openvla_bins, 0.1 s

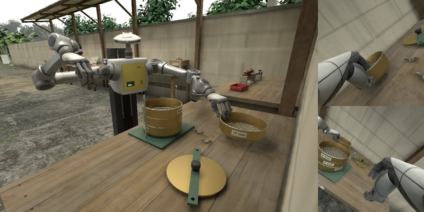R -326 -106 763, 21 96 17, 77 -6 -64, 48, tips 13 19 134, 25 83 135, 6 83 135, -12 83 131. L 333 64 883, 22 97 -9, -42 18 89, 0, tips 17 -42 133, 25 -60 134, 6 -56 135, -12 -57 132. Base. Camera 424, -2 -95 -32

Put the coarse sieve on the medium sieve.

128 128 128 128 128 128 117 128 128 128 128 128 128 128 128 128 128 128 128 116 115 128 129 131 129 0 128 128 128 128 128 128 128 128 128 128 128 128 128 128 128
